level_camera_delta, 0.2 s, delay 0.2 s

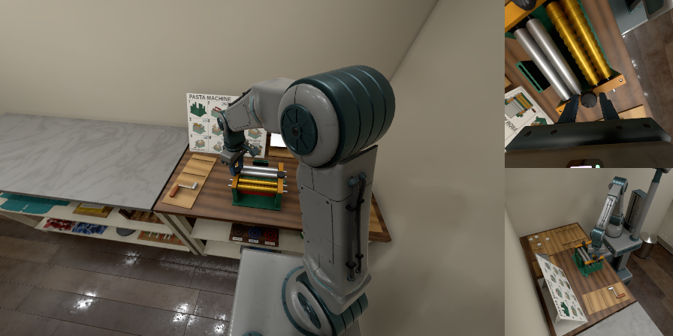R -61 510 439, 0 100 0, -53 0 -85, 39. Base. Camera 657, 0 75 66, 100 0 0

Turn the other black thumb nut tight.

R500501500500465500500 B500500500
